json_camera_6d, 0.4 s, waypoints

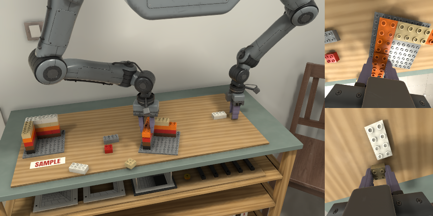R 339 29 1447, 1 86 50, -8 -50 86, 31. L -61 83 1229, 1 87 50, 99 5 -11, 31. Base. Camera 787, -1 -86 -50
{"right": {"position": [0.339, 0.029, 1.447], "rotation": [-0.996, 0.050, -0.068, -0.084, -0.502, 0.861], "gripper": 0.031}, "left": {"position": [-0.061, 0.083, 1.229], "rotation": [0.118, -0.499, 0.859, 0.993, 0.047, -0.109], "gripper": 0.031}, "base": [0.000, 0.000, 0.000]}

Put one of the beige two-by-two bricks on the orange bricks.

{"right": {"position": [0.339, 0.028, 1.447], "rotation": [-0.998, 0.047, -0.052, -0.069, -0.500, 0.863], "gripper": 0.000}, "left": {"position": [-0.064, 0.097, 1.235], "rotation": [0.116, -0.498, 0.859, 0.993, 0.048, -0.106], "gripper": 0.000}, "base": [0.001, -0.001, 0.000]}
